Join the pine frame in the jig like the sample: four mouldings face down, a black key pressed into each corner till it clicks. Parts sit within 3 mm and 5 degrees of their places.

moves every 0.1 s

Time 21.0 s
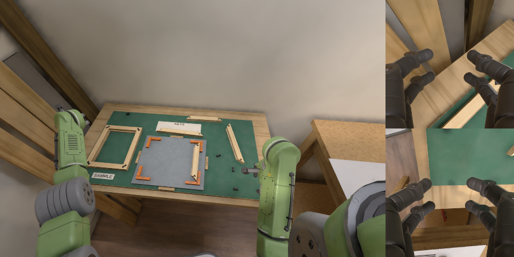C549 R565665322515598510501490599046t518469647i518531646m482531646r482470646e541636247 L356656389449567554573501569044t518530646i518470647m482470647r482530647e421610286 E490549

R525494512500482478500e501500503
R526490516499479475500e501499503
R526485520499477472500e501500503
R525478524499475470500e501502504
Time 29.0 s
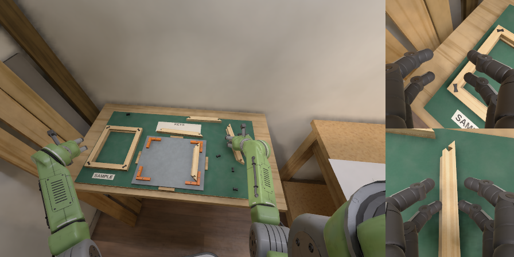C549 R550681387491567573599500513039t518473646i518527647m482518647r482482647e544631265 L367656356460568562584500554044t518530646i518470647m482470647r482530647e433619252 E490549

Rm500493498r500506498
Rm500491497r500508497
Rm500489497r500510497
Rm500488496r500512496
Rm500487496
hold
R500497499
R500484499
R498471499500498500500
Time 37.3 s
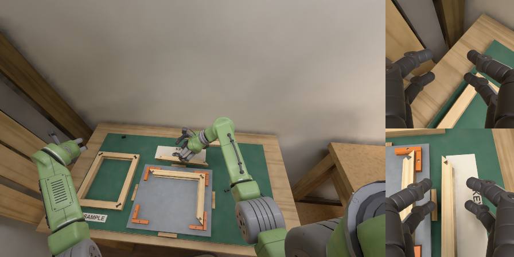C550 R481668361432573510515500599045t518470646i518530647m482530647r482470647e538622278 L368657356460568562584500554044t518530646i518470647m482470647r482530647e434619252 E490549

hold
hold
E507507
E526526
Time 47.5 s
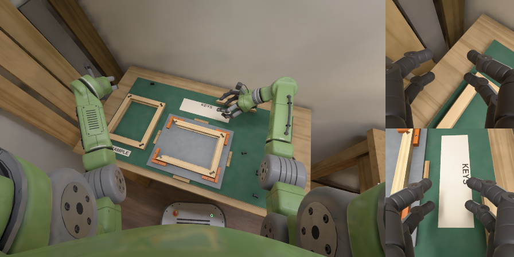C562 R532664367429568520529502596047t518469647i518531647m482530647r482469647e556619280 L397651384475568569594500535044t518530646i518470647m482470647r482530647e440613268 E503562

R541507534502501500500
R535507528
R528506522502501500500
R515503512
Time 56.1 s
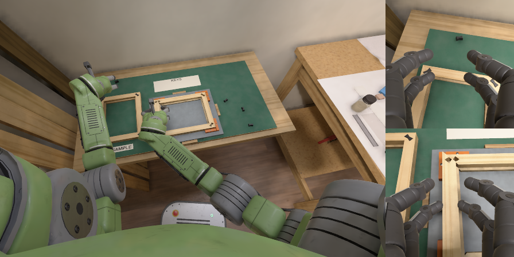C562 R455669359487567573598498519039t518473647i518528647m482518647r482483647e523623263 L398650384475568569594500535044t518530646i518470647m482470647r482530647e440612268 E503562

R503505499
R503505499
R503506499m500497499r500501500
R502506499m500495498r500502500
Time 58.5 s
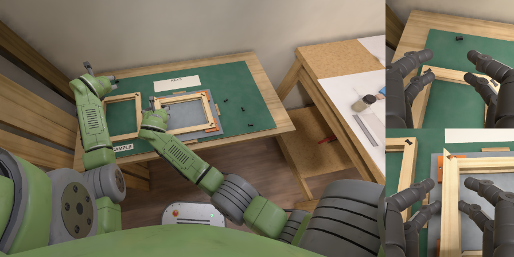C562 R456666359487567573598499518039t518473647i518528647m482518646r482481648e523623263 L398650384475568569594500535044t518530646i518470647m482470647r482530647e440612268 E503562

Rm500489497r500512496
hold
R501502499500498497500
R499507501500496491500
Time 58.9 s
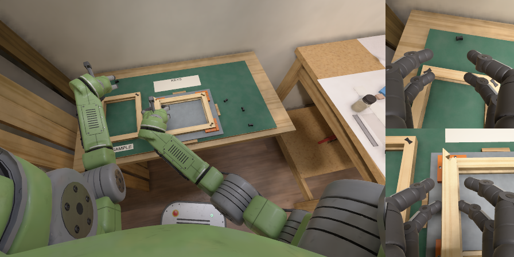C562 R456667359488567573598496520039t518473647i518528647m482518647r482481648e523623263 L398650384475568569594500535044t518530646i518470647m482470647r482530647e440612268 E503562

R499511501500496489500
R499510500
R502508499
R503506499
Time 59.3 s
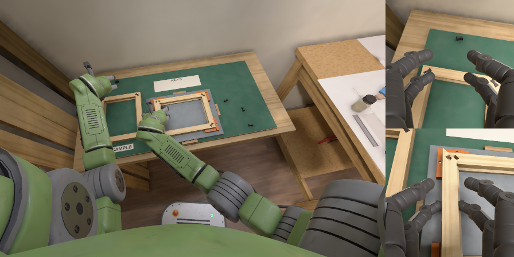C562 R456671360492568573597488523039t518473647i518528647m482518647r482481648e520623264 L398650384475568569594500535044t518530646i518470647m482470647r482530647e440612268 E503562

R503505499500500500500
R502505499
R501504499
R501503499
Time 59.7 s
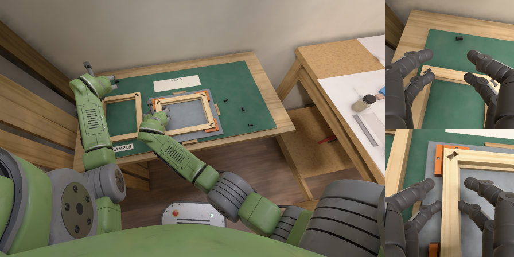C562 R456673360492568573597488523039t518473647i518528647m482518647r482481648e520623265 L398650384475568569594500535044t518530646i518470647m482470647r482530647e440612268 E503562

R501501499m500498500r500503499
Rm500497499r500505498
Rm500495499r500507497
Rm500493498r500508496
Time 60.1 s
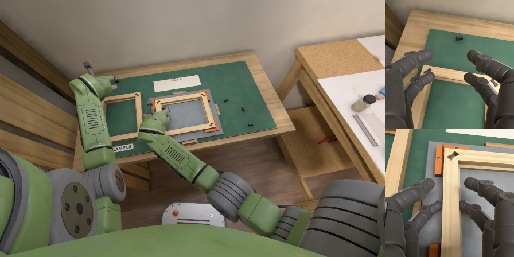C562 R456673360492568573597488523039t518473647i518528647m482519647r482482647e520623265 L398650384475568569594500535044t518530646i518470647m482470647r482530647e440612268 E503562

Rm500491497r500510496
Rm500495499r500505499 Lt500499500i500503499m500503499r500497499
Rm500500501r500500501 Lt500495499i500509498m500509498r500492498
R501499499t500499500i500501500m500501500r500499501 Lt500499500i500503500m500503500r500498500
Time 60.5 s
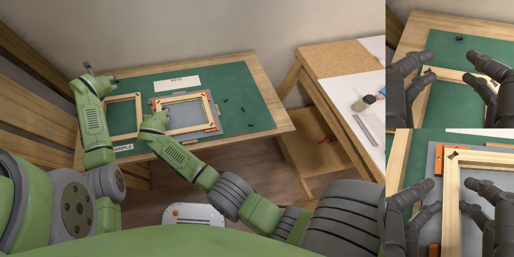C562 R456673360492568573597488523039t518473647i518528647m482519648r482482647e520623265 L398650384475568569594500535037t518528646i518474646m482475646r482526645e440612268 E503562

R501499499t500498500i500502500m500502500r500498500 Li500498501m500498501r500502501
R501497499t500497500i500503500m500502499r500497500 Li500496501
R501495499t500496500i500504500m500503500r500496500 Lm500497500
R501486499m500508500r500490500
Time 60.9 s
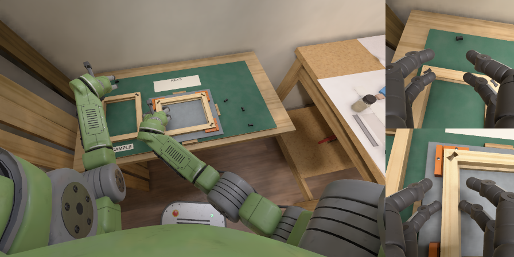C562 R456672360492568573597487523046t518469647i518531647m482522647r482478647e520623265 L398650384475568569594500535041t518529646i518472647m482471647r482529647e440612268 E503562

R501474499t500499500i500501500m500509500r500490500
R510467501t500501500i500499500 L500502506500499500500
R526469504500500501500t500502500m500504499r500497499e505496499 L498509520500497500500e495508521
R541477507500501502500e523498491 L496515535501495500500
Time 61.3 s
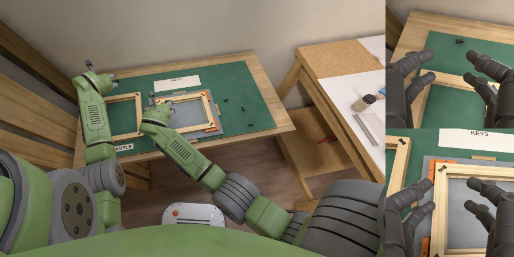C562 R463659362491568573597488523045t518469647i518531647m482530647r482470647e524621264 L397652390473568568593500537041t518529646i518471647m482471646r482529647e439612273 E503562

R550485509500501502500e527501488 L495521546501493501500e495502523
R553489509500501502500 L494522551501492501500
R554492508500502502500 L494523553500492500500
R554492508500502502500 L494518549500493500500
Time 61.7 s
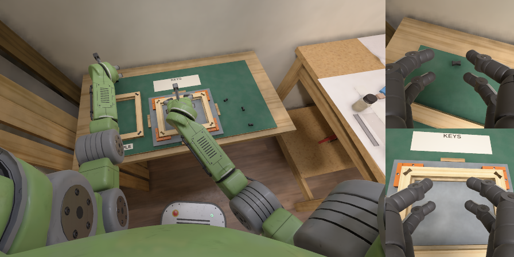C562 R484655365490568573597492521045t518470647i518530647m482530647r482470646e534621258 L393661410465568565588500547041t518529646i518471647m482471646r482529647e435611292 E503562

R554494508500502502500 L496518538501494501500
R554494508500502502500 L498513524501496501500
R554494508500502502500 L500506510
R554494508
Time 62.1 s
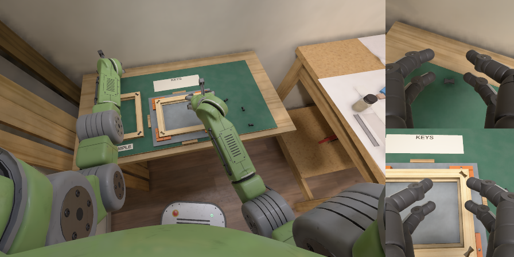C562 R506653368489568572598495519045t518470647i518530647m482530646r482470646e541621252 L392666419462567564586501551041t518529646i518471647m482471646r482529647e433607305 E503562

R554494508500502502500
R554495508500502502500
R554495509500502502500
R554495509500501502500
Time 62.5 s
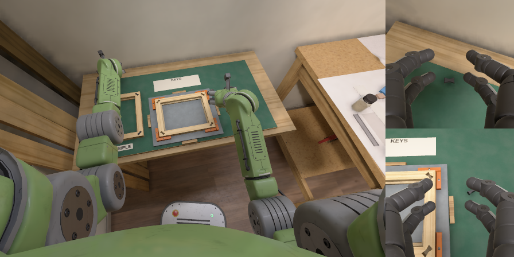C562 R527651373488568572598498518045t518470647i518530647m482530646r482470646e544621251 L392666419462567564586500551041t518529646i518471647m482471646r482529647e433608306 E503562

R553495508500501502500
R548495507500502501500
R541496506500502501500
R528496504
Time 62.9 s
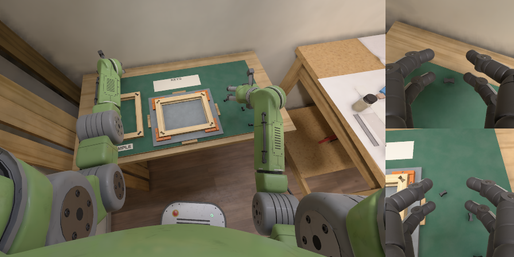C562 R546649376488568573599501516045t518470647i518530647m482530646r482470646e546620254 L392666419462567564586501551041t518529646i518471647m482471646r482529647e433608305 E503562

R513499500
R503499499
hold
hold
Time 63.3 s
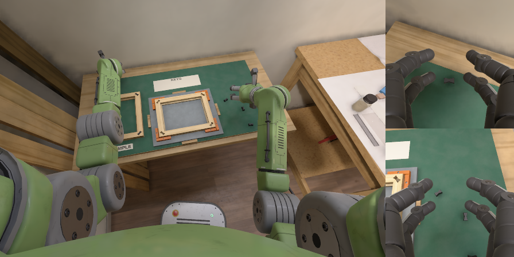C562 R548649376488568573599500516045t518470647i518530647m482530646r482470646e547620254 L392666419462567564586501551041t518529646i518471647m482471646r482529647e433608305 E503562

hold
hold
L501498499
hold
L501499499
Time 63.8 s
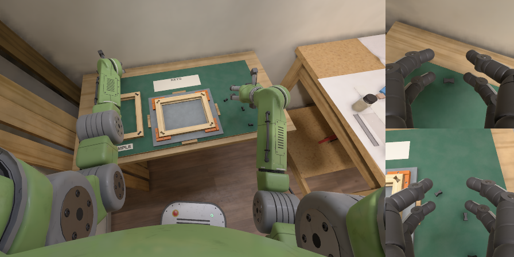C562 R547649376488568573599500516045t518470647i518530647m482530646r482470646e547620254 L392666419462567564586501551041t518529646i518471647m482471646r482529647e433608305 E503562

hold
L501499499
L501500499t500498500i500503500m500503500r500497500
L500506499t500496500i500504500m500504500r500496500
L500513499501499499500r500496500
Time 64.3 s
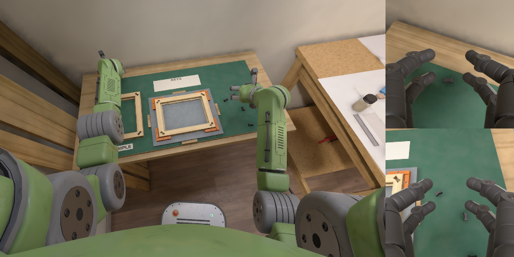C562 R547649376488568573599500516045t518470647i518530647m482530646r482470646e547620254 L392667419462567564586501551038t518527646i518473647m482473646r482527647e433608306 E503562

L500517499t500495499i500509498m500508498r500491498
L500515499t500499500i500501500m500501500r500499500
L500511499t500496499i500508498m500507498r500492498
L500507498t500501501i500497501m500497501r500503501
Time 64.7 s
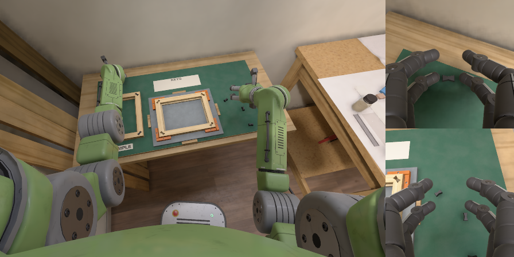C562 R547649376488568573599500516045t518470647i518530647m482530646r482470646e547620254 L392673419462567564586499552029t518524646i518478646m482478646r482522646e433609307 E503562

L501503498m500498501
hold
L501499499
hold
Lm500508500r500492500
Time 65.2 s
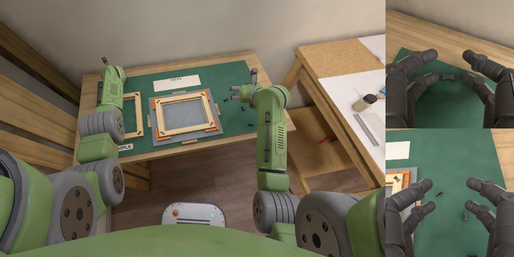C562 R547649376488568573599500516045t518470647i518530647m482530646r482470646e547620254 L392674420462567564586499552032t518524647i518476647m482476647r482524647e433610307 E503562

hold
Lm500508500r500491500
hold
Lm500503500
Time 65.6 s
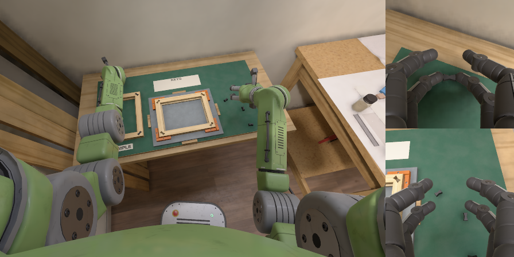C562 R547649376488568573599500516045t518470647i518530647m482530646r482470646e547620254 L392674419462567564586499552032t518524647i518476647m482483647r482517647e433610307 E503562

Lm500505499r500495499
Lm500507499r500493498
Lm500509498r500492497
Lm500510497r500490497
Lm500511496r500489496
Lr500488496
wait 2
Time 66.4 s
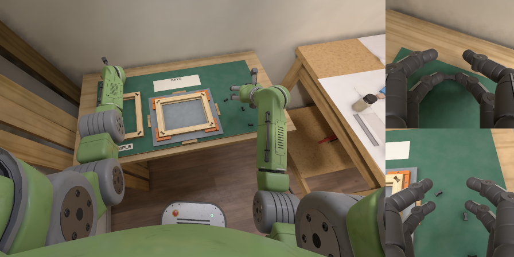C562 R547649376488568573599500516045t518470647i518530647m482530646r482470646e547620254 L392674419462567564586499552032t518525647i518476647m482484647r482516647e433610307 E503562

L500483498
L502468497
L514462491500497501500
L528470481500494500500
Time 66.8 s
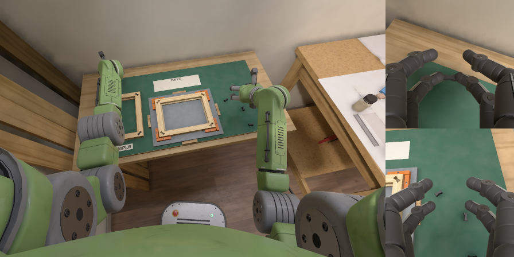C562 R548649376488568573599500516045t518470647i518530647m482530646r482470646e547620254 L394665418461567563585500553032t518525647i518476647m482484647r482516647e435609304 E503562

L540481474500492500500
L547491470500491500500
L550499468500489501500
L550500468500489501500
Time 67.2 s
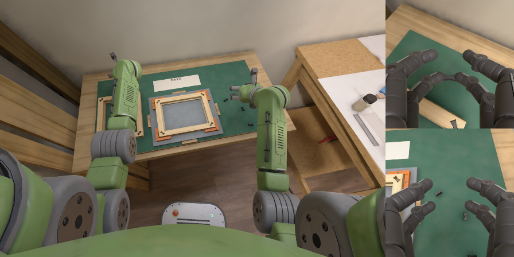C562 R547649376488568573599500516045t518470647i518530647m482530646r482470646e547620255 L411660407454567558578499563033t518525647i518476647m482484647r482516647e444613293 E503562

L550500468500489500500
L550500468499489500500
R500499499 L549501468499489500500
L549502468500490500500
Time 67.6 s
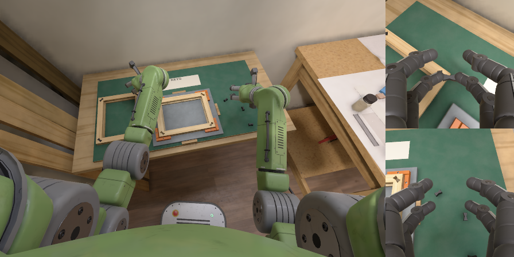C562 R547649376488568573599500516045t518470647i518530647m482530646r482470646e547620255 L431660394445567551568500573033t518525647i518476647m482484647r482516647e453615286 E503562

L549506468500490500500
L548509469500490501500
L541509474500491501500
L532508480499492500500
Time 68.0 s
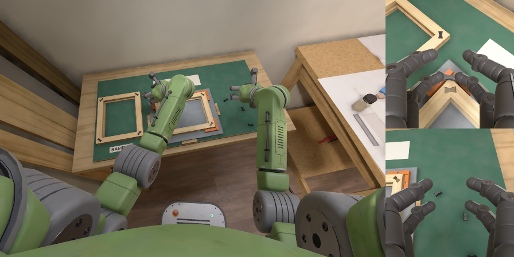C562 R547649376488568573599500516045t518470647i518530647m482530646r482470646e546620255 L449663382439566544558500582033t518525647i518476647m482484647r482516647e460616283 E503562

L518505488
hold
L500500498
hold
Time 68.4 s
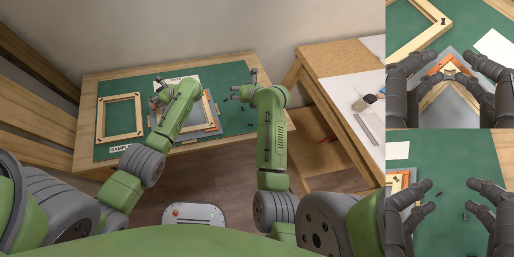C562 R547649376488568573599500516045t518470647i518530647m482530646r482470646e546620255 L454665379437567540554501584033t518525647i518476647m482484647r482516647e462615283 E503562

hold
hold
hold
L499500500
hold
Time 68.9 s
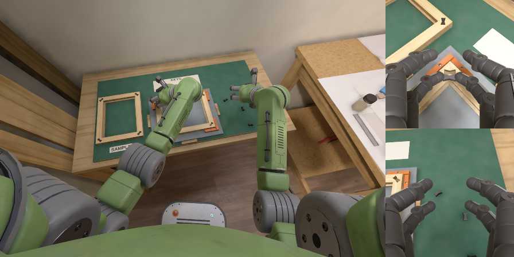C562 R547649376488568573599500516045t518470647i518530647m482530646r482470646e546620255 L454665379437567540555501584033t518525647i518476647m482484647r482516647e462615283 E503562

hold
hold
L495501502501500500500
L491502505
L492504505
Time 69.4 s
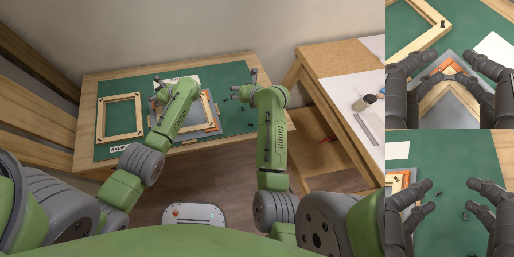C562 R547649376488568573599500516045t518470647i518530647m482530646r482470646e546620255 L452666381437566541554500584033t518525647i518476647m482484647r482516647e462616284 E503562

L496505502
L499503499
hold
hold
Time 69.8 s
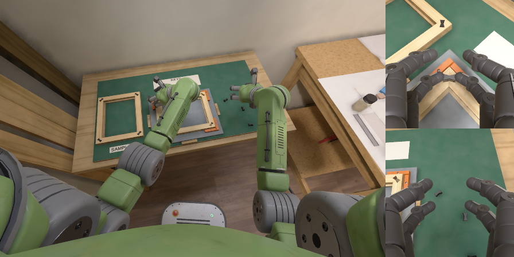C562 R547649376488568573599500516045t518470647i518530647m482530646r482470646e546620255 L451667381437566541554500584033t518525647i518476647m482484647r482516647e461616284 E503562

hold
L500500499500499501500
L500501499
L500501499
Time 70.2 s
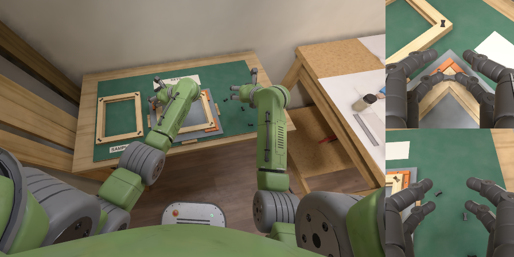C562 R547649376488568573599500516045t518470647i518530647m482530646r482470646e546620255 L451667381436566540554501584033t518525647i518476647m482484647r482516647e462616285 E503562

L500501499
L499501498
L499501498
hold
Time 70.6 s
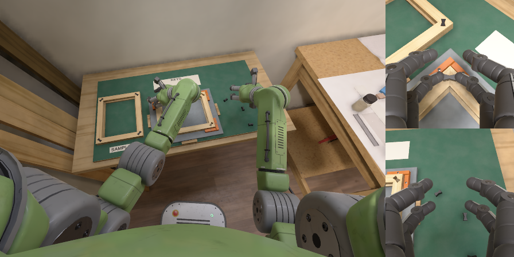C562 R547649376488568573599500516045t518470647i518530647m482530646r482470646e546620255 L451668381436566540554501584033t518525647i518476647m482484647r482516647e462616285 E503562

hold
Lm500501500r500499500
Lm500501500r500499500
Lt500501500i500499500m500499500r500501500
L500499499t500502500i500498500m500499500r500501500
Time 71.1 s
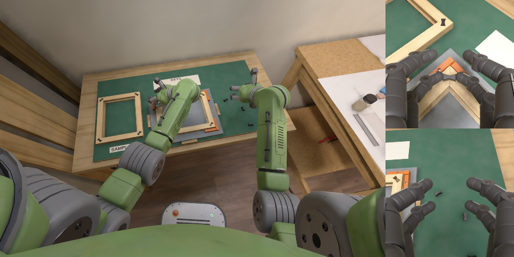C562 R547649376488568573599500516045t518470647i518530647m482530646r482470646e546620255 L451668381436566540554501584033t518525647i518476647m482483648r482517648e462616285 E503562

Lt500503500i500497500m500498499r500502499
Lt500504500i500496500m500497499r500503499
Lt500504500i500496500m500492499r500509499
Lt500501500i500499500m500490500r500510500
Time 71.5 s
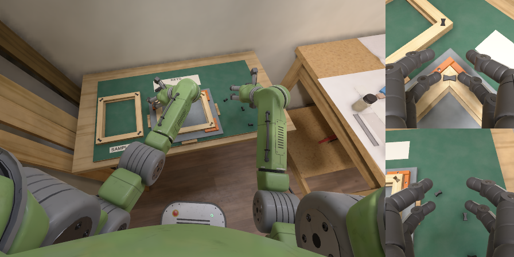C562 R547649376488568573599500516045t518470647i518530647m482530646r482470646e546620255 L451668381436566540554501584042t518529647i518471647m482478647r482522647e462616285 E503562

Lt500499500m500492500
Lt500498500r500504500
Lr500501500
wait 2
L498497497
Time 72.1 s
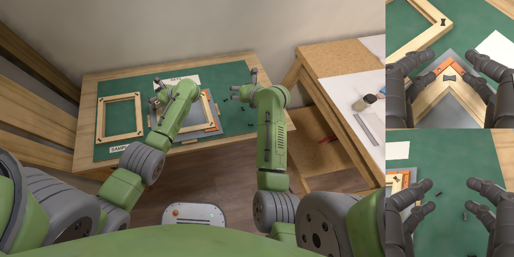C562 R547649376488568573599500516045t518470647i518530647m482530646r482470646e546620255 L451668381436566540554501584040t518528647i518472647m482472647r482528647e462616285 E503562

L497495494
L495495489
L493498485
L493500487
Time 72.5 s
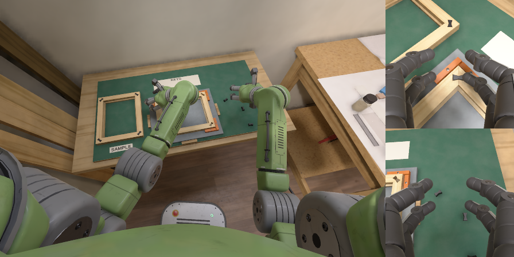C562 R547649376488568573599500516045t518470647i518530647m482530646r482470646e546620255 L449667376436566540554500584040t518528647i518472647m482472647r482528647e460617281 E503562

L495501490
L497505495
L498509498
L499510500
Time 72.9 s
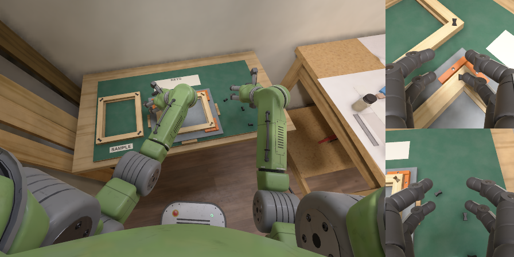C562 R547649376488568573599500516045t518470647i518530647m482530646r482470646e546620255 L448668375436565541554500584040t518528647i518472647m482472647r482526646e459618279 E503562

L499511499
Lr500502501
hold
Lr500504502
L498509497r500505502
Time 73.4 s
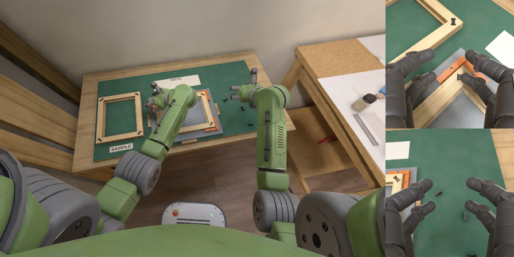C562 R547649377488568573599500516045t518470647i518530647m482530646r482470646e546620256 L449668376437565542554498584040t518528647i518472647m482472647r482525645e459619280 E503562

R500501502t500503500i500497500m500497500r500502500 L498506497
R505508510t500505500i500495500m500495500r500504500 L498493497r500506503
R511517516t500505500i500495500 L495478498r500506503
R518527509501501500500i500496500m500496500r500504500 L481466503r500503501
